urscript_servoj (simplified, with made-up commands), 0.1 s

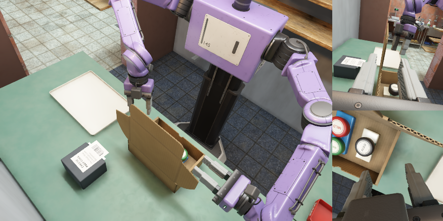R joints 119 31 58 101 -49 -69 49, 521 -80 202, 12 18 -98, 48 -87 -11, 55. L joints 93 42 62 47 56 -113 109, 611 231 293, -7 -100 0, -100 7 0, 35. Torso joints 833. Base. Camera 943 289 886, -54 -33 -77, -62 78 10
right: servoj([2.0829, 0.5481, 1.0087, 1.7546, -0.8475, -1.2047, 0.8555])
right: rq_move(105)
left: servoj([1.6186, 0.7332, 1.0756, 0.8278, 0.9836, -1.9642, 1.9017])
left: rq_move(159)
set_torso([0.833])
set_base([0.000, 0.000, 0.0000])

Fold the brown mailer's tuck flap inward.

right: servoj([2.0434, 0.7444, 1.1094, 1.7673, -0.8177, -1.2666, 0.4314])
right: rq_move(113)
left: servoj([1.6174, 0.7305, 1.0763, 0.8225, 0.9848, -1.9663, 1.9046])
set_base([0.000, 0.000, 0.0001])
